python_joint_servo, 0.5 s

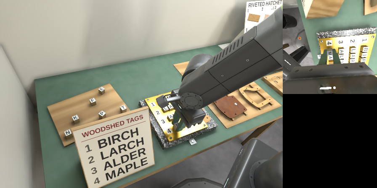R joints -15 34 120 0 26 -49, 379 20 59, 0 0 -100, 90 -44 0, 17. Torso joints 481. Base. Camera 300 381 554, 37 -57 -74, -76 -64 10
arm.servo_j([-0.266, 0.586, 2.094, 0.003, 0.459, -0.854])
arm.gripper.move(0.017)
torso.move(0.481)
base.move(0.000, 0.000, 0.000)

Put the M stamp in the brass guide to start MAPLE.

arm.servo_j([-0.266, 0.606, 2.098, 0.002, 0.434, -0.854])
arm.gripper.move(0.032)
